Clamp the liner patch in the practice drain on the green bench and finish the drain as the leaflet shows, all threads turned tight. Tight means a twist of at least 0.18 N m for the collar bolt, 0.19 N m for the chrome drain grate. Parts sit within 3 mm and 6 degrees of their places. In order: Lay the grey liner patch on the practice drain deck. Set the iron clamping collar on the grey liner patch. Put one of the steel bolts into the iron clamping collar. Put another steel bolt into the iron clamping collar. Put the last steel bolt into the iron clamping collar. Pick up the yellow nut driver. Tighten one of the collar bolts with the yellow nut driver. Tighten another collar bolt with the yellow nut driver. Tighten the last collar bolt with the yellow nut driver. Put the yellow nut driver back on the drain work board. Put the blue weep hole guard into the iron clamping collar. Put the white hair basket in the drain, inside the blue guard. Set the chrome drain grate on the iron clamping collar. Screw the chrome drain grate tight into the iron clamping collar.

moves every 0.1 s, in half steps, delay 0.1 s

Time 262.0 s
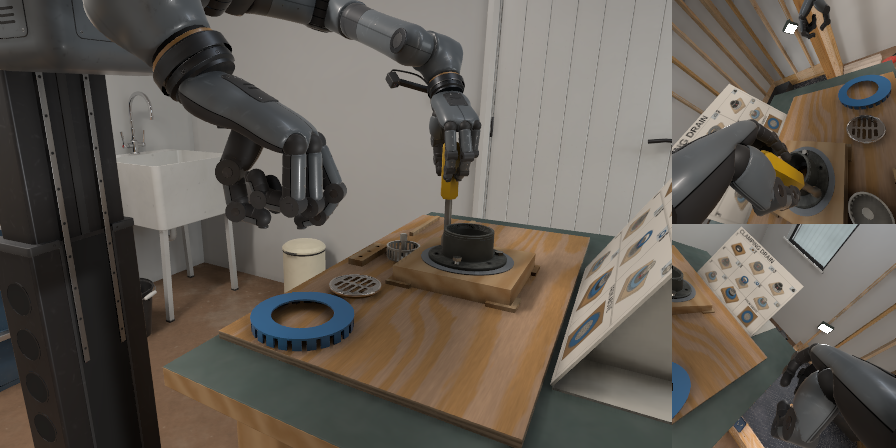C516 R486530351500600500597500475009t517529607i525564609m506544575r487540567e398434316 L546535455500600502472499596034t517479624i526428625m506428625r487460567e489453542

L501500494498428498500e466570517
L502498496500410498500e461612506
L506496501498406498500
L508496503498440496500
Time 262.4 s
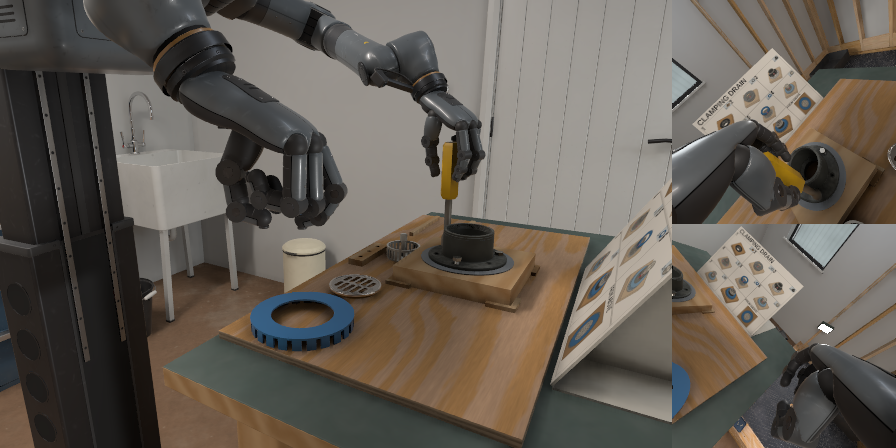C516 R486530351500600500597500475009t517529607i525564609m506544575r487540567e399434316 L545535454499600501426499567034t517479624i526428625m506428625r487460567e482466545

hold
hold
L500502502500500500500
hold
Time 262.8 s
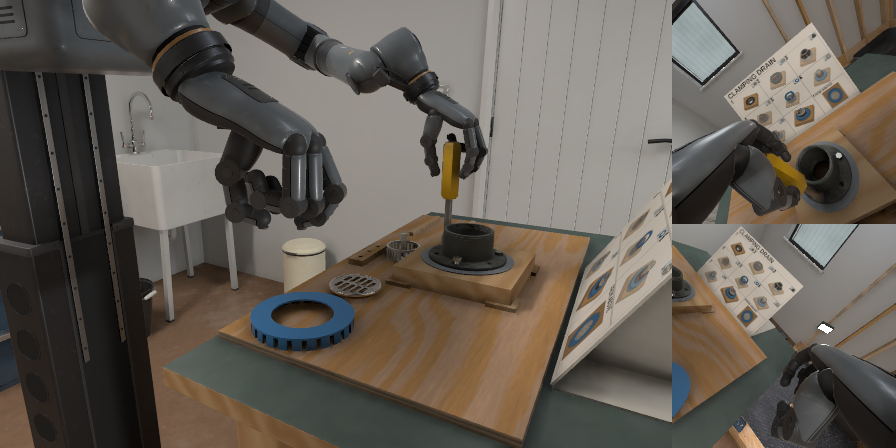C516 R486530351500600500597500475009t517529607i525564609m506544575r487540567e398434316 L546534454500600500411500546034t517479624i526428625m506428625r487460567e480474543

hold
hold
hold
Lt500496500i500505500m500504500
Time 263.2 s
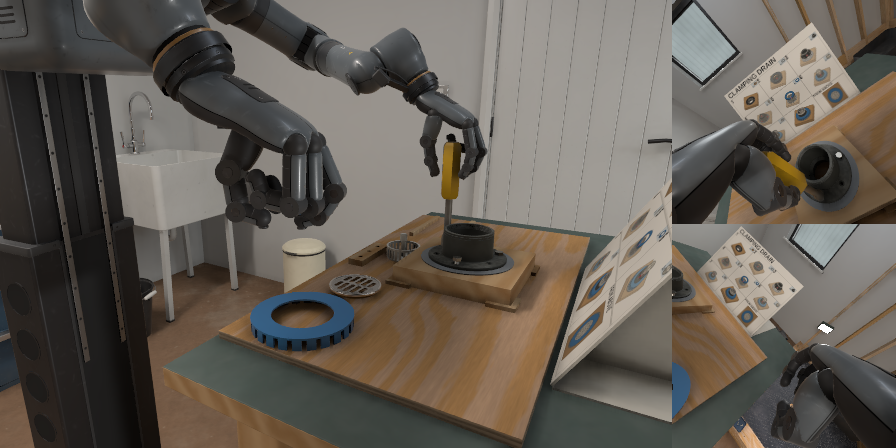C516 R486530351500600500597500475009t517529607i525564609m506544575r487540567e399434316 L546534454501600500411501546034t517479624i526428625m506428625r487460567e480474544

Lt500490500i499506500m500510500
Lt500490500i499506500m500505500
Lt500495500i499506500m500506500
Lt500497499i500502500m500504499
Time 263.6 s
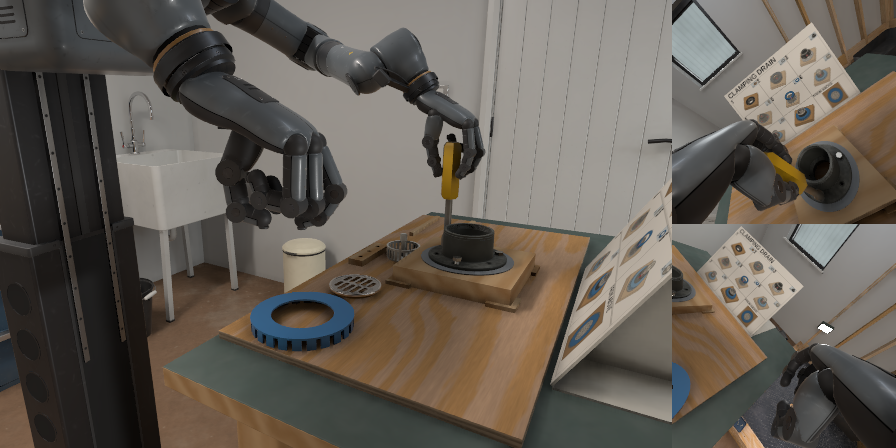C516 R486530351500600500597500475009t517529607i525564609m506544575r487540567e399434316 L546534454501600500411501546023t517473624i525434625m506433626r487460567e480474544

Lt502485495i499507498m500510496r500500498
Lt503475491i499510496m500513494r500500497
Lt502480493i499507497m500510495r500500497
Lm500511496r500500497
Lt502480494i499508498r500500497
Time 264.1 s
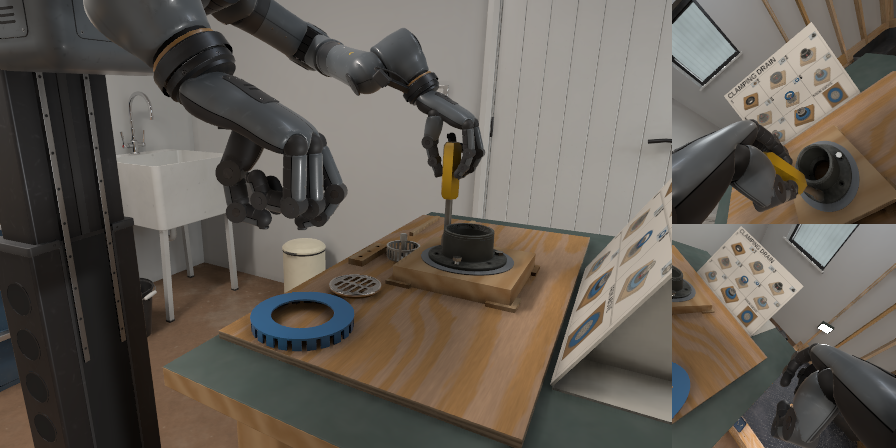C516 R486530351500600500597500475009t517529607i525564609m506544575r487540567e399434316 L546534454500600500411500546020t517472623i525436624m506434625r487460564e480474544

Lt502478493i499510497m500513495r500500497
Lr500500497
L500494500r500500497
L498478498i499509497
